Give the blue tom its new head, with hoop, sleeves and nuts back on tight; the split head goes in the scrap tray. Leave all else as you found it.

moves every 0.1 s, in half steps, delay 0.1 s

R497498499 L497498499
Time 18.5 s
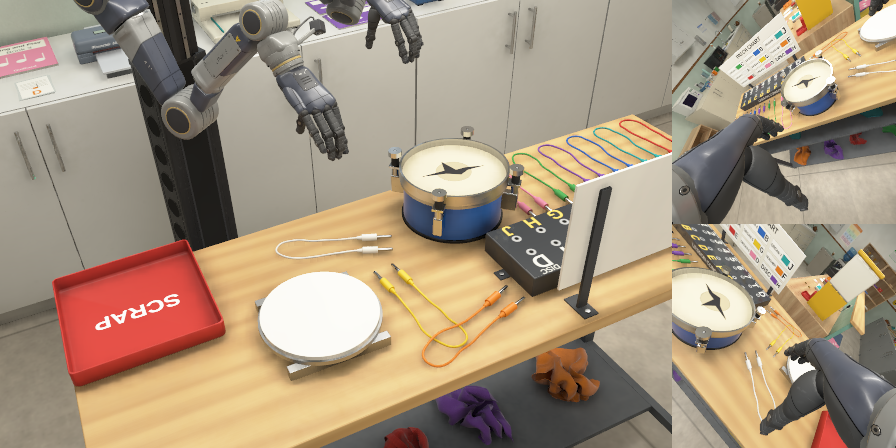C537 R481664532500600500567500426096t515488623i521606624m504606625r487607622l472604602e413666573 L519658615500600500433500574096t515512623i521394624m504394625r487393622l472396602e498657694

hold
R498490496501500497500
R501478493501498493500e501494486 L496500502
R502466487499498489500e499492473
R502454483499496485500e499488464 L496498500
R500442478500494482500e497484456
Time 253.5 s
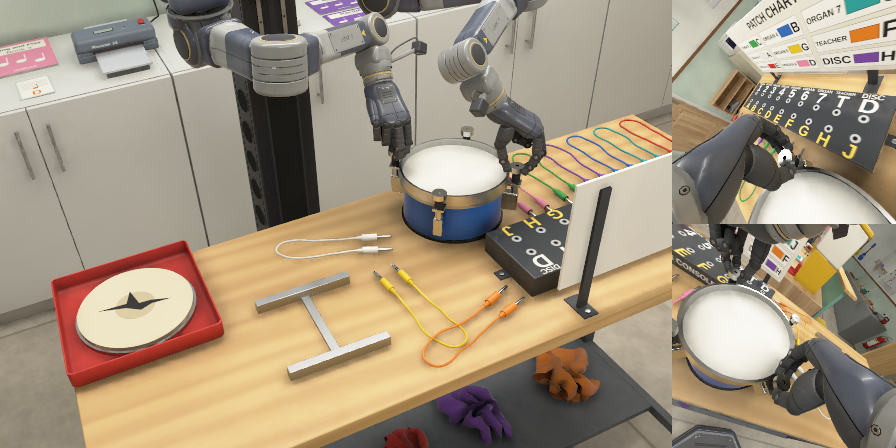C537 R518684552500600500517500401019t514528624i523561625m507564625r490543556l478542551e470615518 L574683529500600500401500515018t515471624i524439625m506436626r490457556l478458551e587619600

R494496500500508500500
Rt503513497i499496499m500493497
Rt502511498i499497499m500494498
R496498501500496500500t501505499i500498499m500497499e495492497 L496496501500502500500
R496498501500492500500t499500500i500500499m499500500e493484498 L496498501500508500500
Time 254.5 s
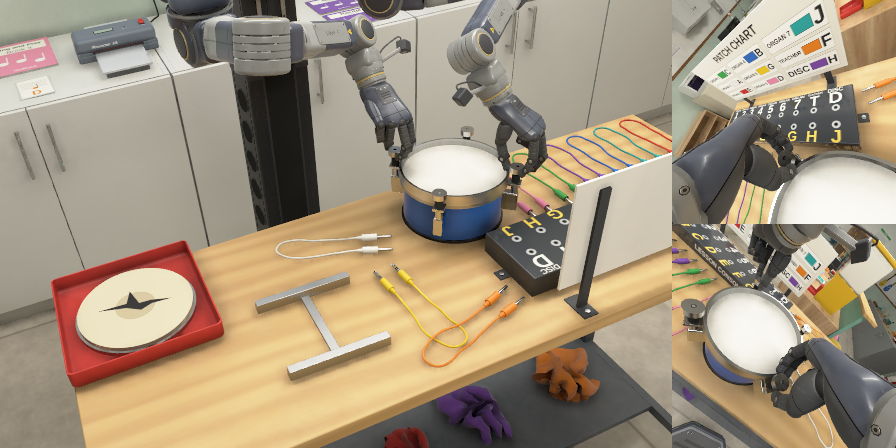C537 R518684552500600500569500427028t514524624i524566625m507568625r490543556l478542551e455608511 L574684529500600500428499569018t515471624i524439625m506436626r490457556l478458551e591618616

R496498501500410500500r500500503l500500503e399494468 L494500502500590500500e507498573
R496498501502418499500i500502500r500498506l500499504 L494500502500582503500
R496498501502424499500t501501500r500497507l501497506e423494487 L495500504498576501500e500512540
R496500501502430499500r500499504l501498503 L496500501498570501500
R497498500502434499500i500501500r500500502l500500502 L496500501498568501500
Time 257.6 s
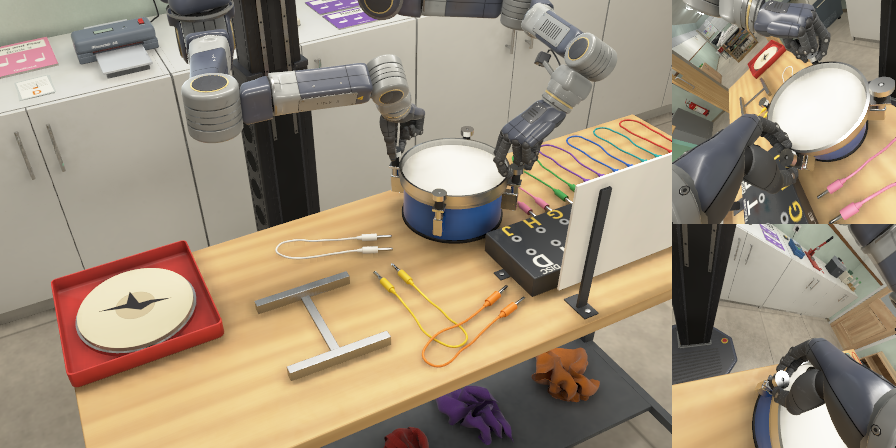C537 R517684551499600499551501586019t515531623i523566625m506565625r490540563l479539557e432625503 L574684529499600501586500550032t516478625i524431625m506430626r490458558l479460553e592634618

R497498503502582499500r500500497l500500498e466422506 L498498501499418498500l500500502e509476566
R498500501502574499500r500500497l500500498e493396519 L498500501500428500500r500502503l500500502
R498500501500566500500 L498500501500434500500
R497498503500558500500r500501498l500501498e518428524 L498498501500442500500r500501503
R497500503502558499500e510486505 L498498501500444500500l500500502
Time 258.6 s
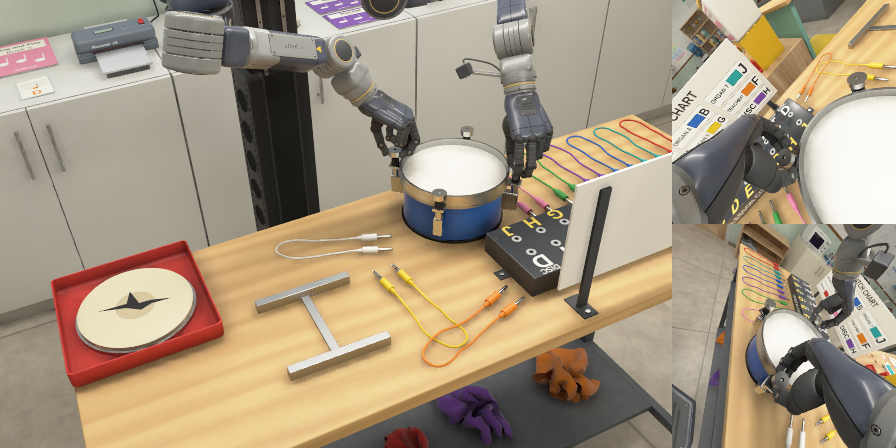C537 R517684552500600500596500472019t514530624i524565625m506564625r490541557l478541551e441604508 L573684530499600500473499596031t515476625i523430625m506431625r490460565l479461559e592619628

R500498500502590499500 L500498497502410499500
R500498500500600500500e608514537 L497498497502402499500e487492405
R503498500500608500500 L499498498502392499500
R502498499500612500500e597524548 L500498500502388499500e467504388
R500498500498578501500t504516495m500494497r500501499 L497500500502422499500
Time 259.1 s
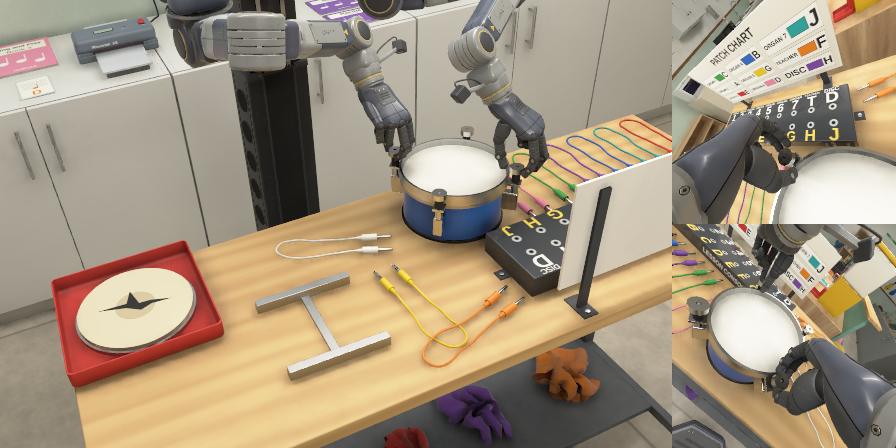C537 R517684552501600501538500407019t514529624i524564625m506564625r490542556l478542551e467609518 L574683529499600500408499538031t515476625i523430625m506430625r490460566l479461559e588618604

R500498500498532501500 L496500501502468499500
L497500503
hold
Rt503514496i499495498m499495498 Lt500497500i500502500m500502500
R500498500500498500500t501506498i499498499m500498499 L498500501500504500500t500488500i500511500m500510500
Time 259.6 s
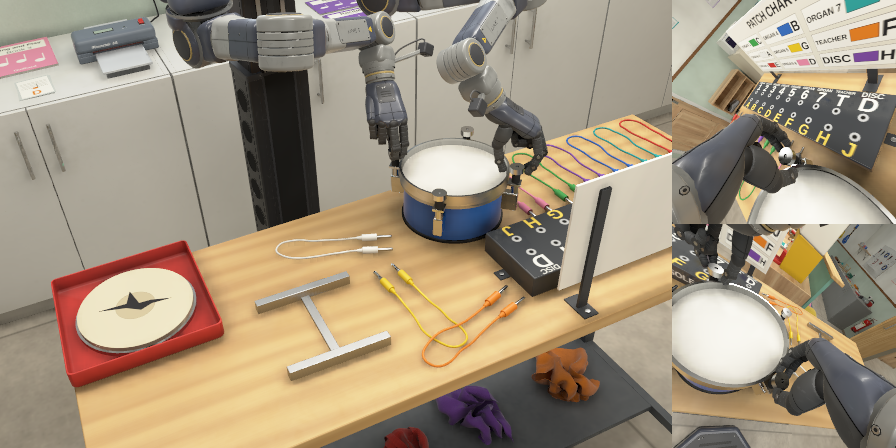C537 R517684552500600500514500401019t514529624i524564625m507564625r490543556l478542551e470610520 L574683529500600500401500515031t515476625i523430625m506430625r490460566l479461559e586619600

R499498498500492500500t500499500i500501500m500501500 L498500501500510500500t500488500i500512500m500511500
R499498498500468500500t500498500i500502500m501502500 L498498501500534500500t500499499i500502499m500500499
R497498500501438502500t500498500i500503500m500503500e450482472 L496500501500562500500t501494497i499500498m500500498r500500499l500500499e520492557
R496500501501412502500t500498500m500503500 L496500501500588500500t501487495i499503498m500503497r500500497l500500497
R494500502501396502500e396482452 L497498503500604500500t501484494i499506498m500507497e522500602
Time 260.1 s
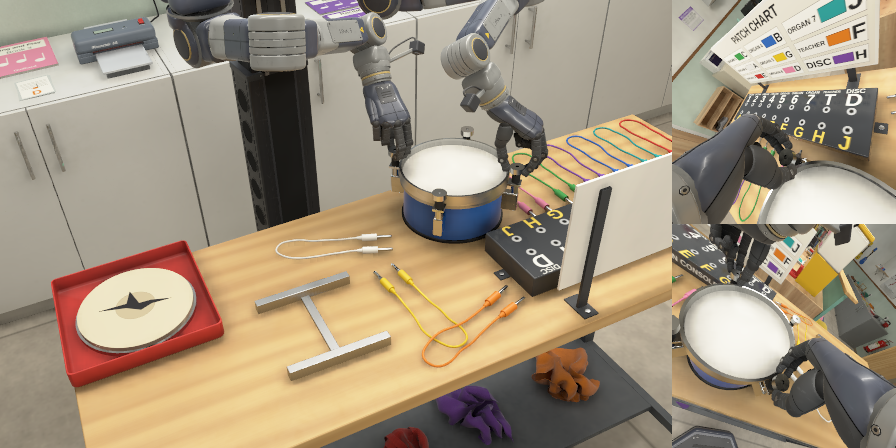C537 R518684552500600500546500411026t514526624i524567625m507567625r490543556l478542551e461607514 L574684529499600501412499547021t516470624i524435625m506434625r490460565l479461559e590618611

R494500502500398500500e388484459 L500498503498600501500t499486496r500500497l501500497e515494595
R496500501500410500500m500501500r500499502l500499501 L500498503498588501500t499486496i499506499m500508498r500500497e506492571
R497500500502420499500t501500500i500501500m500501500r500498506l501497503 L498498501498580501500t498486496r500500497l501499498
R497500500502426499500m500501500r500499504l500499504 L500496500497574500500r500500497l500500498
R496500501503432500500t501499500r500499503l500499503e446478502 L500496500497570500500t498489497i499505499m500507498r500500497l500500498
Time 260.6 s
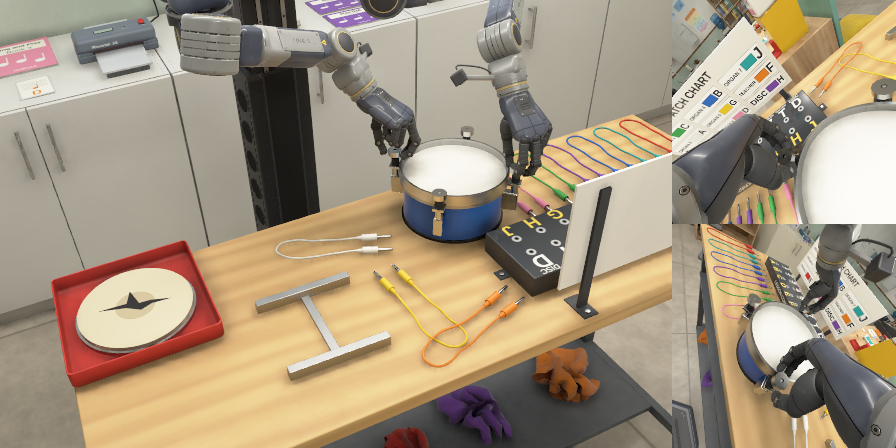C537 R517684552500600499597500477028t514525624i524568625m507569625r490541559l478540553e436605507 L574684530500600501477499597018t517469624i524436625m506434625r490460560l479460555e592619630

R497498500501436502500m500501500r500499505l501499505e465466509 L500496500498566501500t498490497i500503499m500506498l500500498
R499498498502440499500i500501500 L500498500498560501500t498488497i500504499r500499498l500499498
R500498497502444499500r500500504l501500504e476542484 L500498500498556501500t498486495m500507497
R499498498502444499500e478582474 L498498501499558498500t498485495i499505498r499499499l500499499
R497500500500440500500l500500501 L497498500499560498500r499499499l500499499
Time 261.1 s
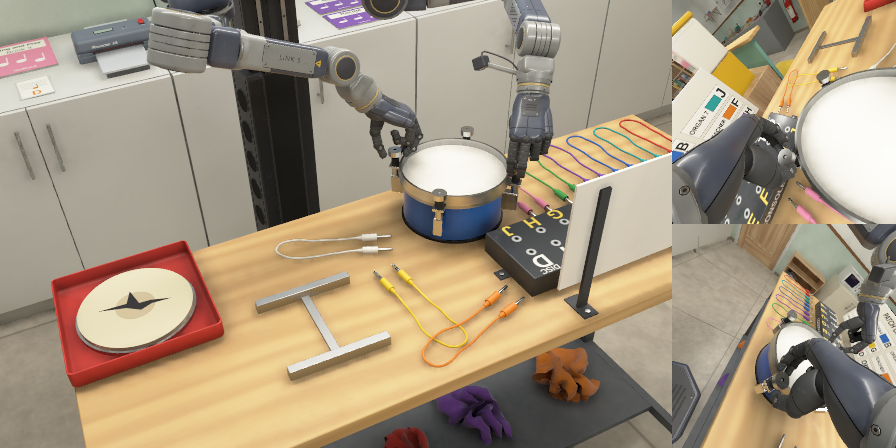C537 R517684551499600500594500533030t515524624i524569625m507570625r490540565l479539559e428609505 L574684530499600500534500594019t516469624i524436625m506434625r491459557l479459552e593631630

R496500501499436498500 L497498500500562500500m500508497
R497500503499428498500 L499498498502570499500r500498499e495520439
R498500501498414501500 L499498498502586499500
R499500498498402501500e568554505 L499498498500598500500e483502401
R499500498500394500500 L497498500500608500500e475482385
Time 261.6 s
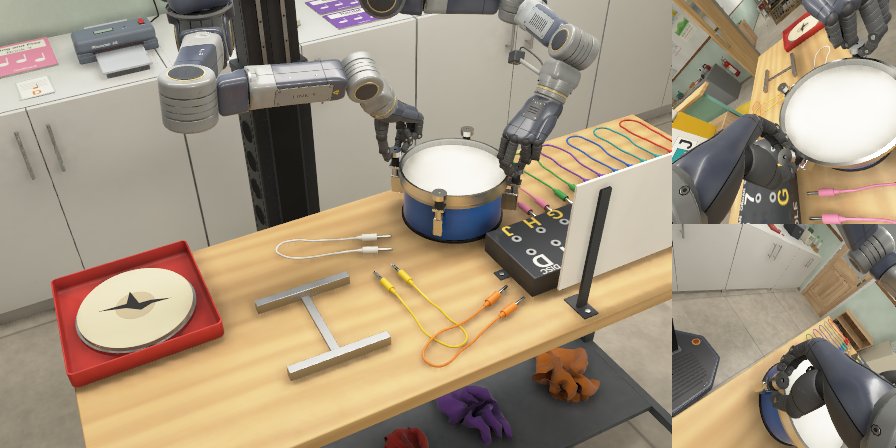C537 R517684551500600500551501586030t515524624i524569625m507570625r490540566l479539560e436629503 L575684530499600500586500551018t516469624i524437625m507435625r490457556l478459551e591637613

R497500500500388500500 L497498500500614500500e461472375
R498500501500384500500 L496498498502616499500
R498498501498394501500e599496539 L496496498502606499500
R496498501498438501500 L494496500502564499500t496486496
R497498500497480500500 L493496501502522499500
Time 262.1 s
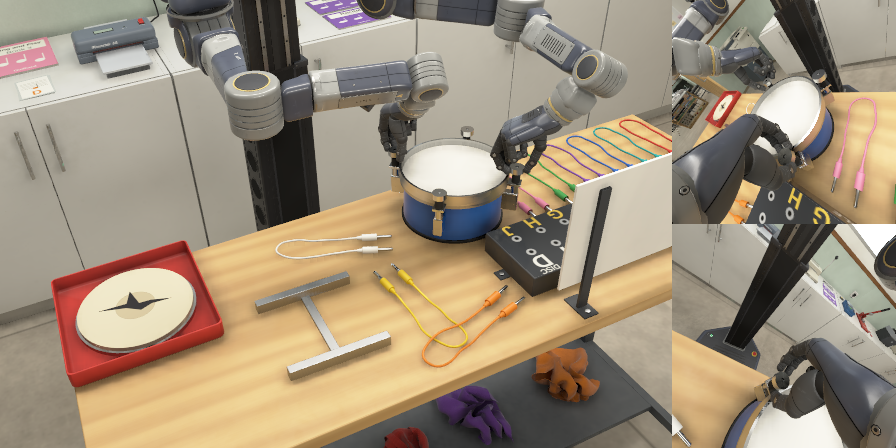C537 R518684551500600501457499590030t515524624i524569625m507570625r490540566l479539560e460631510 L575684529499600500590501457018t517469624i524436625m507434625r490457556l478459551e580632587

hold
hold
R496500501500500500500
Ri500501500 Li499504499
R496500501500502500500t500508500i500493500m500491500 Lt499493498i500502500m500504499
R496500498500504500500t500511500i500490500m500488500 L494496500500496497500t500501500i500499500m500499500
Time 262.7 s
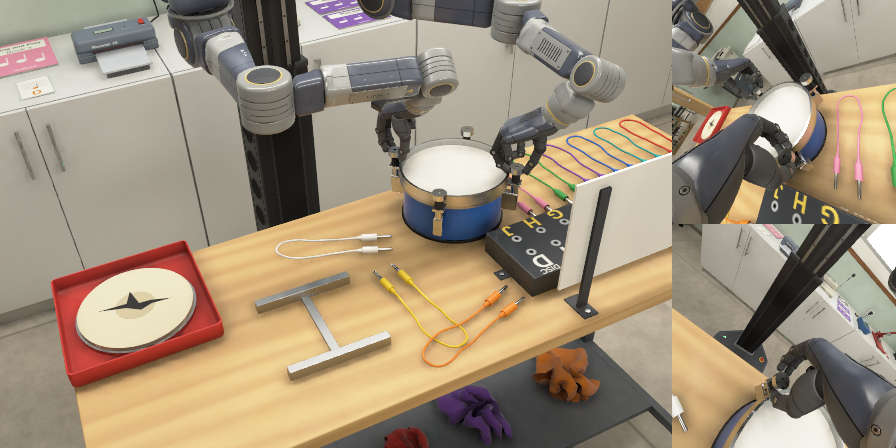C537 R518684551500600500455500589027t515526624i524568625m507568625r490540566l479539560e460631511 L575684530499600500589501454019t516469624i524436625m507434625r490457556l478459551e580631587

R496498498500508500500t500511500i500490500m500492500 L494496500502472499500t500502500i500498500m500498500e510500518
R497500500499510498500t501501499i500501500m499497498 L494498502502442499500t499503500i500497500m500497500
R499500498499526498500t502508497i499500499m499494497r500500498l500500498 L497500503502416499500t499502500i500497500m500497500e541514581
R496500498500552500500t503515495i498496498m499491496r500500497l501500497e453500479 L498498504500394500500m500499500
R496500498500582500500i499494498m500490496r500500497 L498498504500384500500i500500499
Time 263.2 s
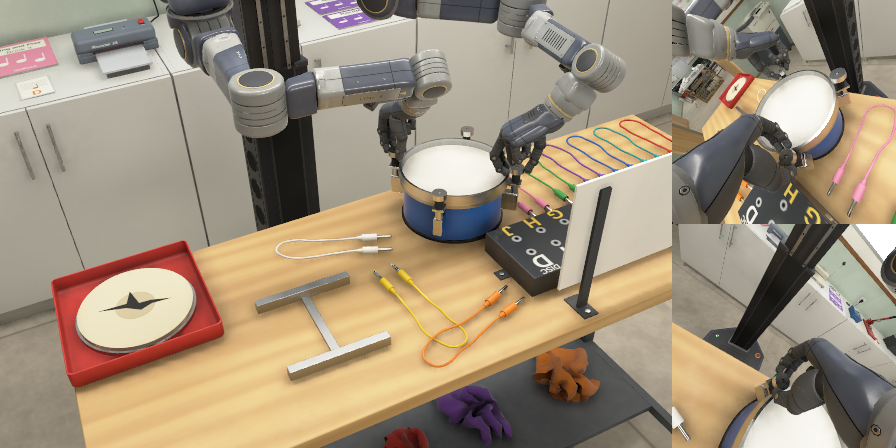C537 R518684551500600500476500597020t515530624i524565625m506566626r490540564l479539558e454631508 L575684529500600500599500513027t515473624i524432625m507430625r490457556l478459551e589634604

R494500500499604498500t501515496i499492498m500489496r500500497l501501497e402496468 L495496504500382500500t500502500i500501500r500501502l500501501e528504618
R494500500499610498500r500500497 L493496501500386500500i500499501r500500504l500501503
R494500500500604497500r500500497l500500498e412470486 L494498500500396500500r500501504e509458582
R497500500500596497500r500500497l500500498 L496498501500406500500t500501500l501502503
R497498500502582499500e453440501 L497500503500420500500r500502504l501501504e498426531
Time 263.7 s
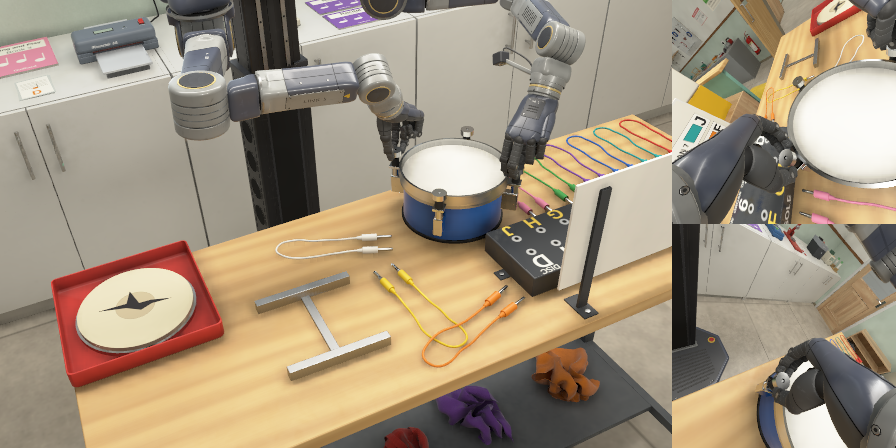C537 R517684552500600499564501577019t514530624i524564625m506565626r490540560l479540554e431625503 L574684530500600501542500591029t515475624i524431626m507431625r490458560l478460554e593627629

R497498500502572499500t502515495r500501497l500501498 L496500501500430500500
R497500500500566500500e492410515 L497498500500442500500i500499500r500502503l500500503e493440498
R497500500499560498500t502514496l500501498e511396525 L497498500500466500500r500500502
R497500500499554498500r500501499e519420526 L498498501500488500500r500500502l500500502
R497498500500544500500t501515496l500501499e512464514
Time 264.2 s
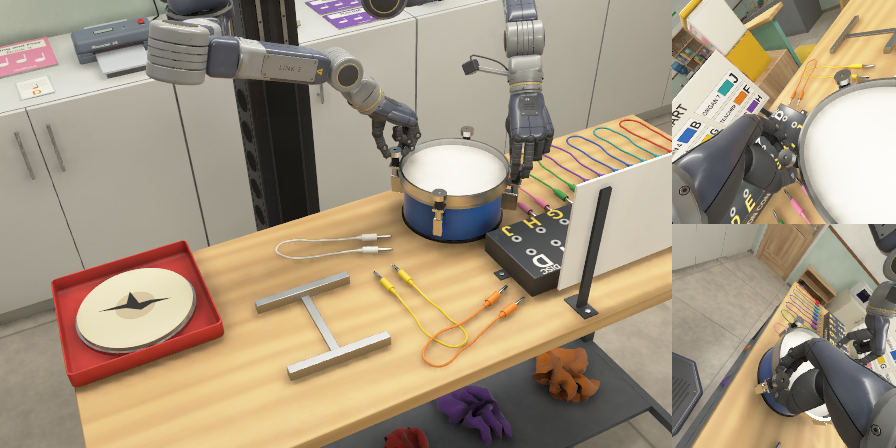C537 R517684552500600500596500528019t515530624i524564625m506565626r490541557l478541551e430603507 L574684530499600500501500600030t515475624i524430626m507431625r490460565l478461559e592614630

Rt501513496i499494498m500491496r499502499 L497500500r500500501
R497500500500506500500t500510497i499495499m500492497
hold
Rt500512497m500491497
R497498500500504500500t501515496i498493498m500490497 L497498503499492498500e500502497
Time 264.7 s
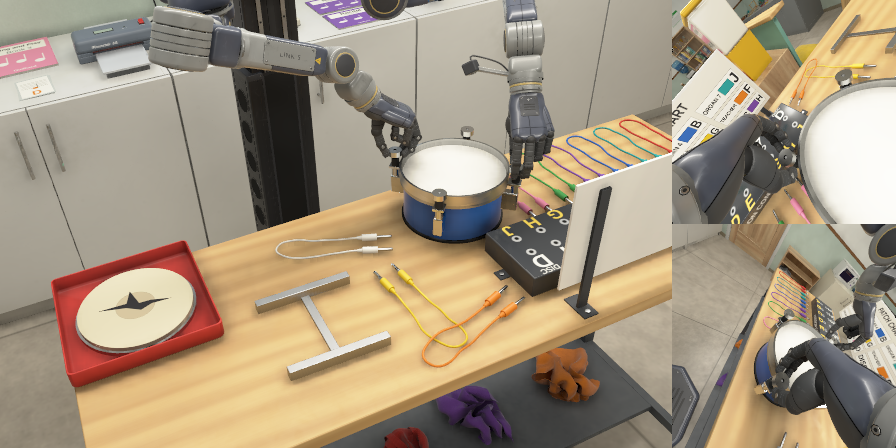C537 R517684552500600500598500518019t515530624i524564625m507565626r490543556l478542551e431602508 L574684530499600500501500600030t515475624i524430626m507431625r490460566l478461559e592614630

R497498500502508499500t501516495m499490496e499508496 L497498503499474498500e500510497
R496498501500520500500e501522492 L497498500500458500500e503520492
R496498501500542500500t500513496i499494498m500491496 L496498498500452500500
R496498501500564500500t500511497i499495498 L496498498499448498500
R498498501499580498500t500510497m500492497 L497498500500444497500
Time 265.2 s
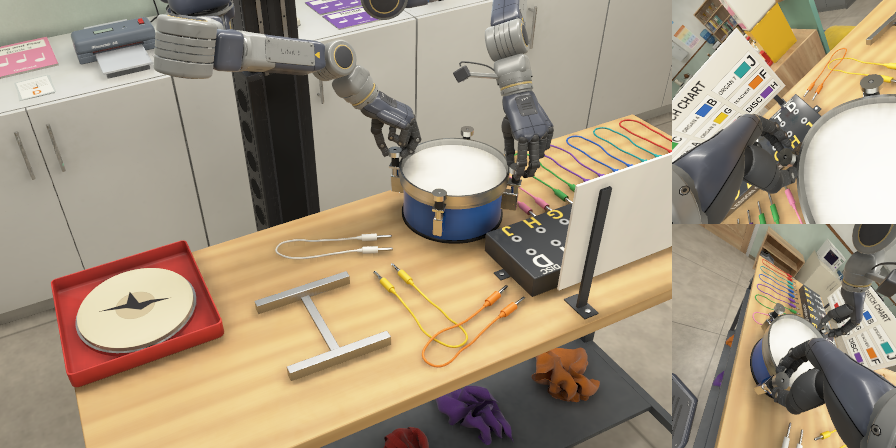C537 R517684552500600500599500487019t515530624i524565625m507566626r490543556l478542551e435605507 L574684530500600500465500594030t515475624i524430626m507431625r490460566l479461559e592615627

R498498501499588498500t500512496i499494498m499490496 L496498501500440500500
R498498501502600499500t501515496i499493498e604508526 L497498500500426500500
R500498500500612500500t501514496 L497500500500408500500
R499498498500616500500e618506554 L499500498500398500500e477502396
R497496500500614500500t502516495e598504556 L497498500500398500500
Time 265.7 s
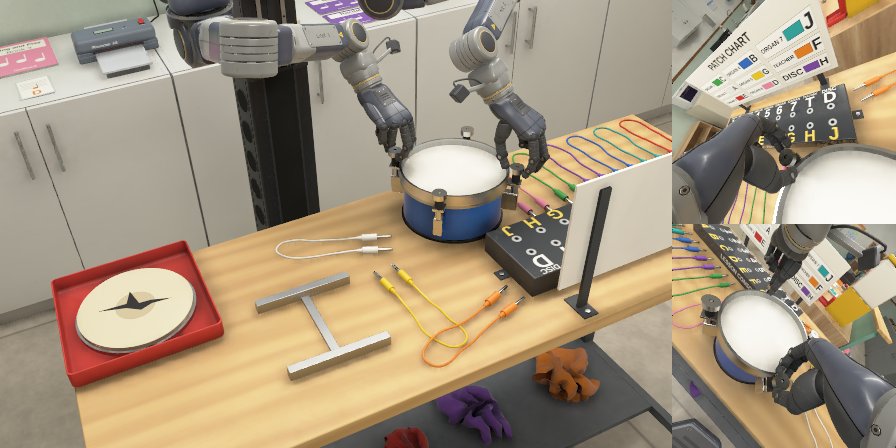C537 R518684552501600501547500412019t514530624i524563625m506565625r490543556l478542551e462609515 L574684529500600499410500545030t515475624i524430626m507431625r490460566l479461559e589615608

R497496500498578501500 L496498501502430499500
R496496501498532501500
R496496501 L496498501500494500500
Rt502514496i498495499
Rt501511497i499496499m500493497
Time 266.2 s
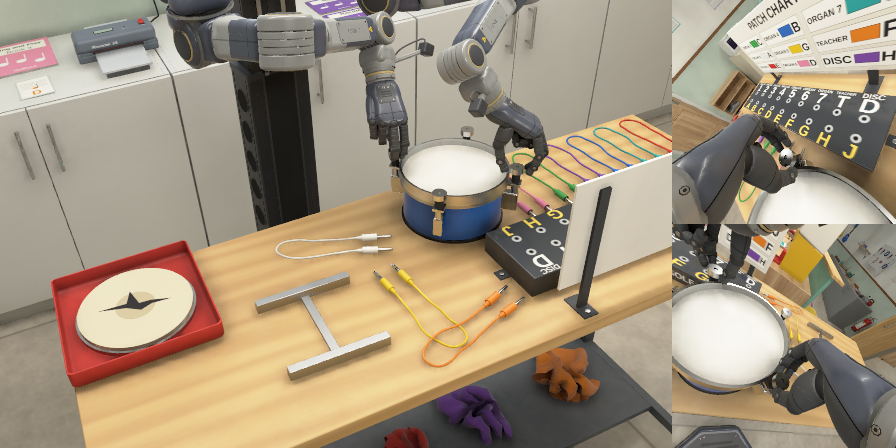C537 R518684552501600500514500401019t515530624i524564625m506565625r490543556l478542551e470610520 L574683529501600499401501514030t515475624i524430626m507431625r490460566l479461559e586616599

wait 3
R497496500
hold
hold
R496496501500496500500t500507498i499497499m500496498 L496498501500504500500t500494500i500508500m500507500
R494496500500488500500t500501500i500499500m500499500 L496498501500514500500t500488500i500513500m500512500
R494496500500462500500t500499500i500501500m500501500 L497498503500540500500t500491500i499509500m500508500
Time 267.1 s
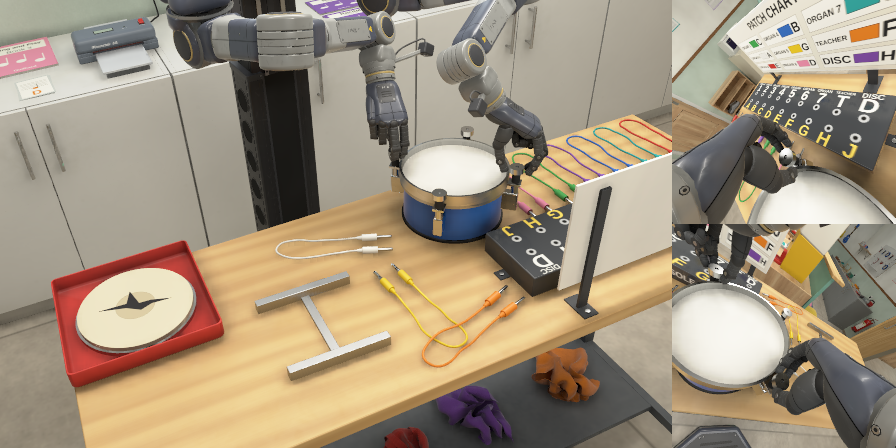C537 R518684552500600500516500401020t515529624i524564625m506565626r490543556l478542551e469610519 L574684529500600500401500517023t515472624i524434626m507434626r490460566l479461559e586615601

R496496501500432500500t499498500i500503500m500503500e446480470 L496500501500568500500t500497498i499500498m499500498e521492561
R496498501500408500500t499497500i500504500m500504500 L494502502500592500500t501490496i498502497m499502497r500500498l500500498
R494500500500396500500e393482455 L494500502500606500500t501484494i498506497m500506496r500500497l501500497e522500600
R496500501500400500500m500502500 L497498503500600500500t500486496r500500497
R494498502499412498500i500501500r500498504l500498504e399492471 L497498503500586500500t500486496i499509498m500508497r500500497l501499497
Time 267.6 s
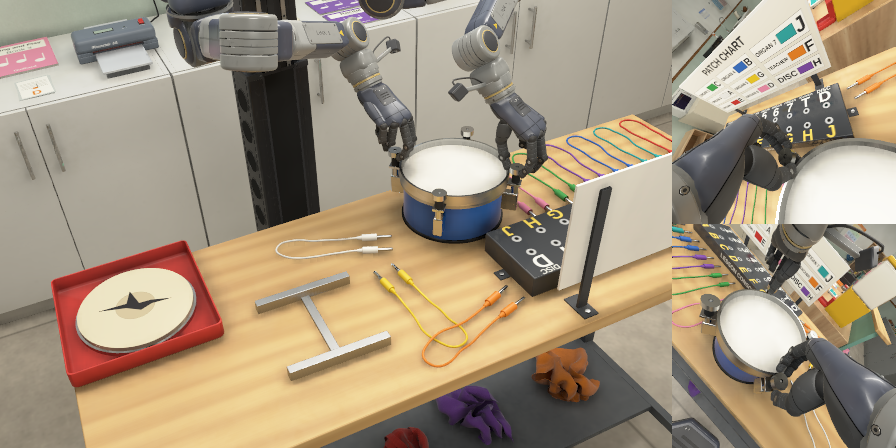C537 R517684551499600500578500438028t515525625i524568625m506569626r490543556l478542551e448605509 L574684530500600501440500580019t516469624i524435625m506435625r490460563l479461557e592615623

R496500501502420499500t500499500r500499504l500499503 L496498501500578500500t500487496r500500497e504504547
R496500501502426499500r500500505l501498505 L496498501498574501500r500500497l500500498e502506533
R496500501502430499500r500499505l501500503e450476503 L498496501497570500500r500500497l500500498
R496500501500436500500i500501500r500499505l500500503e464486502 L498496501499566498500
R500498500500440500500r500499503l500500502e472524489 L497498500500562500500t500488497i499506498m500507498r500499498l500499498
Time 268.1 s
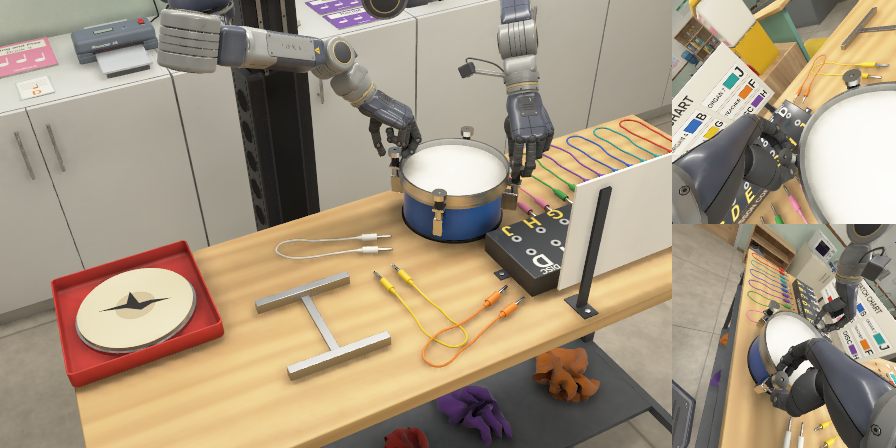C537 R517684551500600499600500505030t515524625i524569625m506570626r490541563l478540556e431601508 L574684530500600500505500600019t515470624i524436625m506435625r491460559l479460554e593620631

R499498498502442499500r500500502 L497498500500560500500t499491498i499505499m500505499l500499498
R497498500502440499500l501500501 L496496501499560498500r499499499
R496500501500436500500l501500501 L496498501499564498500r499499499l500499499
R497500503500432500500 L498498501502568499500e496532453
R497500500499420498500l500499501 L498498501502578499500t500488497r500499499
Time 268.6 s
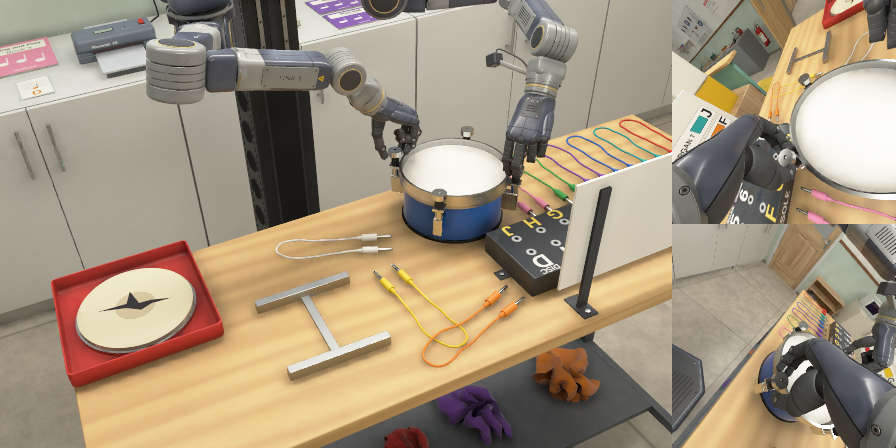C537 R517684551500600500582500558030t515524625i524570625m506570626r490540566l479540559e428620503 L574684530500600500559500581019t515471624i524437625m506436625r490459557l478459551e593634625

R497500500499408498500 L498498501500592500500t500490497r500498499e488510413
R498500501498396501500 L498500501500604500500t499490497
R498500501498388501500e601526519 L497500500500612497500t500488496i499505498m501506497e468480380
R498500501500384500500 L497498500500614497500t500486496i499506498
R497498500499384498500e609496538 L497498500500616497500t500484496i498507498m500507498e444472379
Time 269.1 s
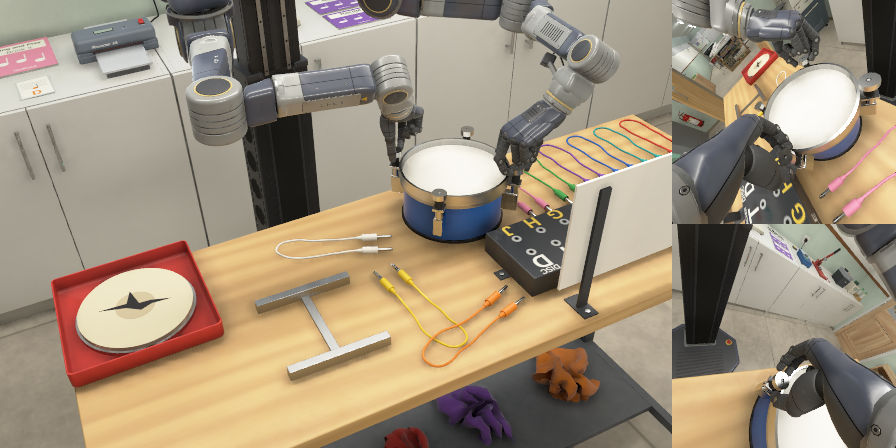C537 R517684551500600500503500600030t515524625i524570625m506570626r490540566l478539559e449632506 L575684529500600500600500501019t515471624i524436625m506436625r490457556l478458551e586633598

R496498501497414500500 L497496500502586499500i498507498
R497496503497460500500 L496496501502540499500
Lt499485495m500507497
R497500500
hold
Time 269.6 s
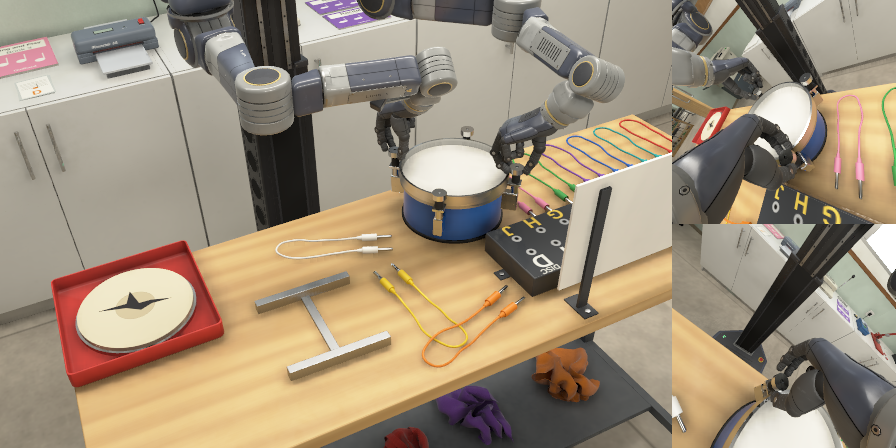C537 R517683551501600500454500589030t515524625i524570625m506570626r490540566l478539559e460631510 L575684529499600500588501453019t516470624i524436625m506436625r490457556l478458551e580630587

hold
Le496512498
hold
hold
Re501514502 Lt498485495
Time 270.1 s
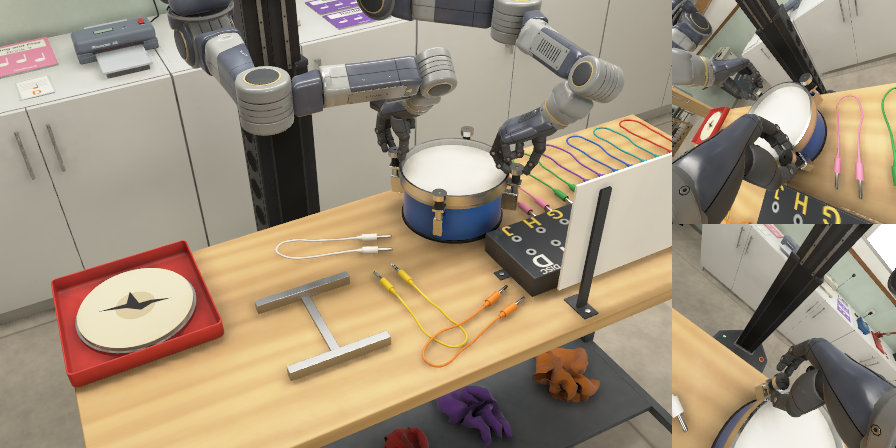C537 R517684551500600500454500589030t515524625i524570625m506570626r490540566l478539559e460631510 L575684529499600500588501453019t516471624i524436625m506436625r490457556l478458551e580632587

R496498501e503530503
Rt500505500i500496500m500495500e500530503 Lt498488496i499505498m500505498
R496500501500504500500t500513500i500488500m500487500 L497498500499496498500t500496499i500502499m500502499
R497500500500512500500 L497498500499484498500t500501500i500499500m500499500
R497500500500540500500t501503498i499501499m500499498 L497498503500444497500t500502500i500498500m500498500
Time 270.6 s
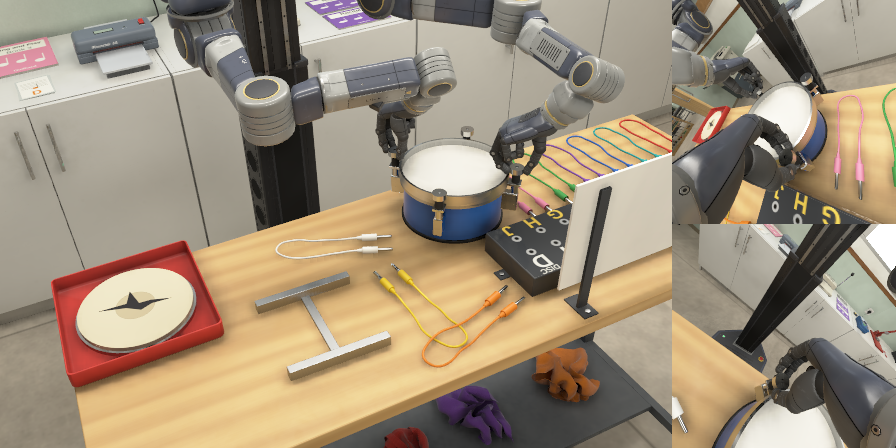C537 R517683551500600500458500591020t515529626i525563626m506564628r490540566l478539559e459636510 L574684529499600500590501457021t515472624i524436625m506435625r490457556l478458551e581632588

R497504500500570500500t501510496i498501498m500496496r500500498l501501498 L497498503500404497500t500503500i500497500m500497500e547516586
R497504500500596500500t502516494i498497498m500493495r500500497e414530474 L500500503500386497500t501502500i500496500m500496500
R497500500499610498500i499495498m500491496r500500497l501501497 L498500504500384500500t501502500e538528618
R496498501500612497500i499493498m500489496r500500497 L497498503498386501500t500501500r500501502l500501501
R498498501502610499500t501514496r500500497l500500498 L497496503499390498500r500501504l500501503
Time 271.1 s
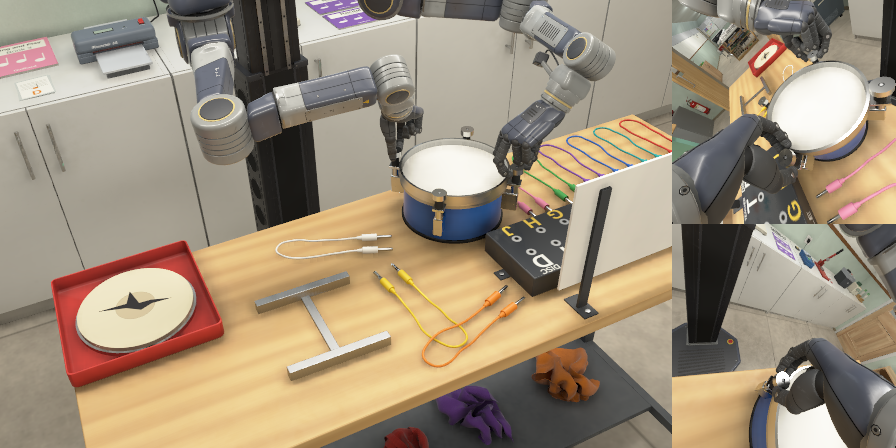C537 R517684551500600499542501591019t515531624i523564624m507566625r490540562l479540556e436641504 L574684530500600500586500552029t516476624i524431625m506431625r490457556l478459551e591638616

R498498501502600499500r500500497l500500498e433474492 L498498501499404498500r500503505l500501503e511488580
R497498500502590499500t500513496i499495499m499491497r500500497l500500498 L497498500497422500500m501499500r500501506l501502505
R499498498502582499500t500510497i500496499m499492497r500501497l500501498 L498498501498436501500l501501503
R499500498500576500500t500512497i499495499m499491497r500501497l500501498 L498500501498448501500r500500504l500500503e501470523
R497500500500576500500t500511497i499495499l500501498e513480500 L497500500500456500500l500500502e499480508
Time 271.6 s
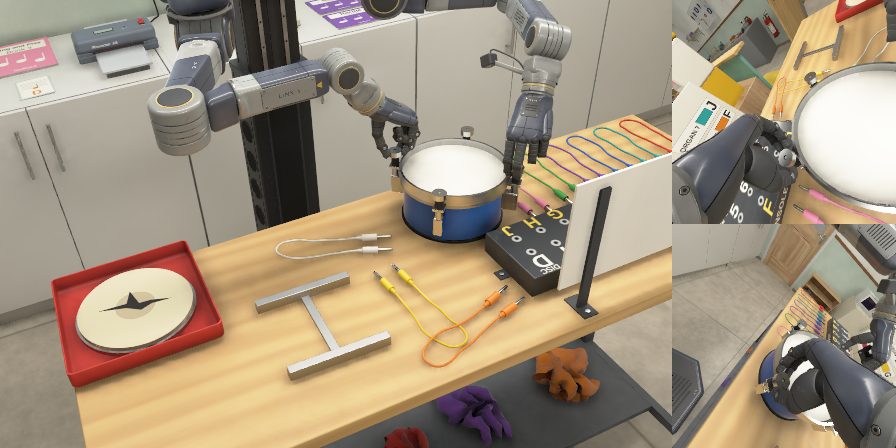C537 R517684552500600500595500530019t515531624i524564625m506566625r490541558l478541553e425632503 L574684530500600500531500595030t515476624i524431625m507430625r490459564l478460557e593632631

R499500498500580500500t500512497r500501498l500501498 L497500500500460500500e501462507
R499500498500586500500t500512496 L496500501500460500500r500500501l501500501
R499498498500594500500r500501499 L497498503500458500500l501500501
R499498498500600500500t500514495i499494498m500490496r500501500 L497498500500458500500
R500498497500606500500t499509497i500496499m500492497e622506532 L497498500500454500500
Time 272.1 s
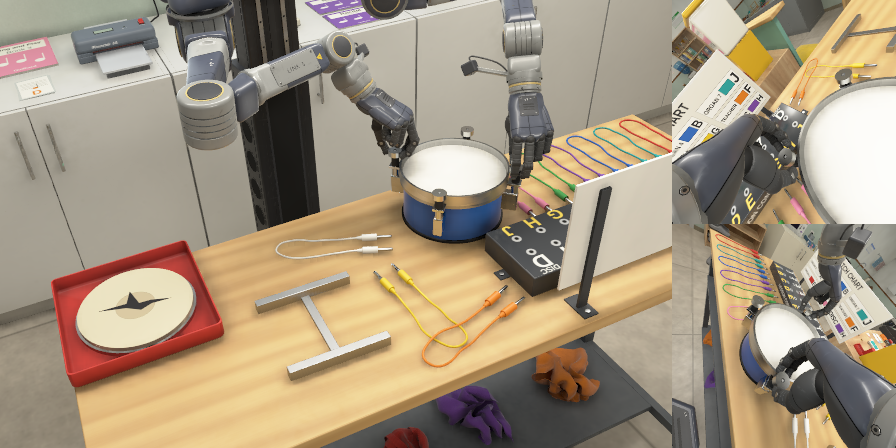C537 R517684552500600501587500450019t516531624i524564625m506566625r490542556l478542551e443634505 L574684530500600500493500600030t515476624i524431625m507430625r490460566l479461559e593623631

R499500498500610500500e624496543 L494498500500448500500
R496498498500610500500t499512497e615460551 L496498501500438500500
R496498498498602501500t500511497i499498500m499494498e593430550 L497498500500428500500
R496498498498566501500e557442538 L496498498500412500500
R494498500500526500500t500513496i499497499m499493497 L495498497500398500500
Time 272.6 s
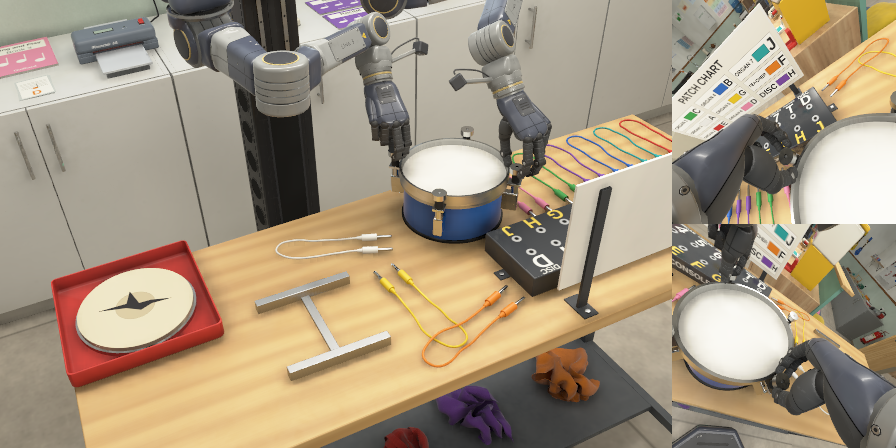C537 R518684552500600500516500401020t514530624i524564625m506565625r490543556l478542551e469624516 L574684530500600500436500576030t515476624i524431625m507430625r490460566l479461559e592617620

R493498498t501511497i500498499m500493497 L495498497500390500500
R493498498500500500500t501512497i500497499 L494498500502394499500e467500391
Rt500514496m500493497 L496498501502430499500
Rt499516495i499496499m499492497
R497498500t499517495 L495500504501494502500
